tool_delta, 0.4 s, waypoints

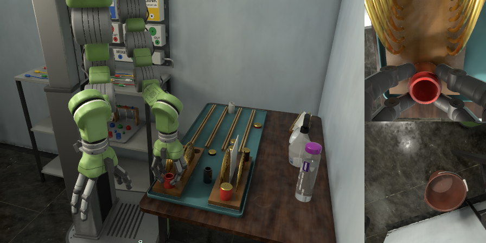R -210 544 644, 0 100 1, 61 0 79, 126, tips 18 -74 147, 18 74 147, -18 74 147, -18 -74 147. L -47 637 851, 0 100 0, 94 0 -33, 20, tips 19 18 146, 18 -18 146, -18 -18 146, -18 17 147. Base. Camera 698, 0 45 89, 100 1 0

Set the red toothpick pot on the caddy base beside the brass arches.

R500500500i500500500m500500500 L500500500500500500513t500506500i500493500m500494500r500508500 B500500500
